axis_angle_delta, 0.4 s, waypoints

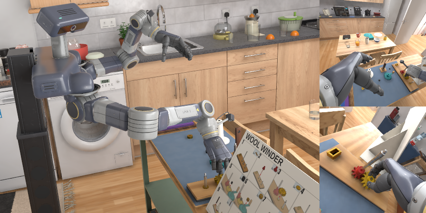R 539 -432 65, 0 1 -100, 11 -99 -1, 16, tips 15 29 125, 24 59 126, 6 61 125, -10 43 56, -22 42 51. L 523 -38 410, -2 -64 -77, -100 4 0, 96, tips 15 12 123, 21 -106 124, 4 -106 125, -13 -107 122, -28 -104 102. Base. Camera 25 -1522 782, 25 90 -35, 95 -29 -7

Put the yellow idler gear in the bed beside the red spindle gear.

right position: 0.0 0.1 -0.7; rotation: -0.74 -0.67 0.04 0.1; gripper: 0.0; thumb: 0.2 1.3 -0.3; index: -0.2 -0.7 -0.2; middle: -0.1 -0.7 -0.3; ring: 0.0 0.0 0.0; little: 0.1 0.0 0.1
left position: 0.0 0.0 0.0
base: 0.0 0.0 0.0
